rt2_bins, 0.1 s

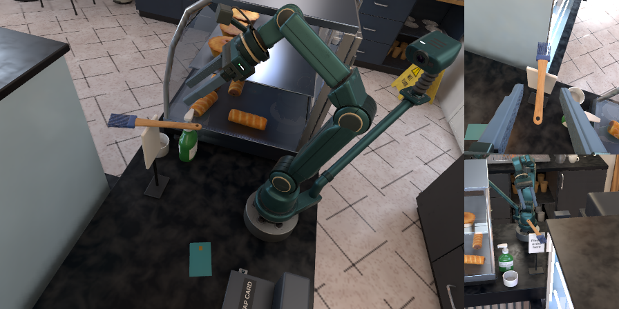R 192 159 1266, 35 62 -70, 87 -50 0, 50. Camera -254 378 1620, 53 -42 -74, -51 -85 12

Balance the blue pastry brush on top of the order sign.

1 128 128 128 128 128 128 95
